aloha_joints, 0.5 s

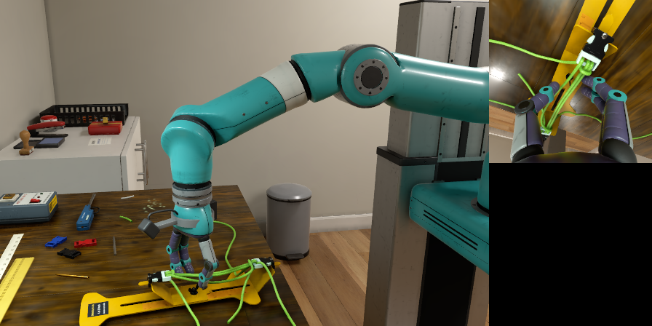R joints 94 71 46 -21 74 30, 21 -541 791, 0 -1 -100, -82 -57 1, 30, tips 0 -23 123, 10 22 123, -10 21 123. Torso joints 526. Camera 659 -571 1149, -95 17 -26, 17 99 0
[1.643, 1.235, 0.796, -0.359, 1.295, 0.525, 0.28, 0.000, -0.023, 0.123, 0.010, 0.022, 0.123, -0.010, 0.021, 0.123, 0.526]

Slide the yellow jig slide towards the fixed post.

[1.637, 1.172, 0.808, -0.254, 1.119, 0.815, 0.28, 0.000, -0.023, 0.123, 0.010, 0.022, 0.123, -0.010, 0.022, 0.123, 0.526]
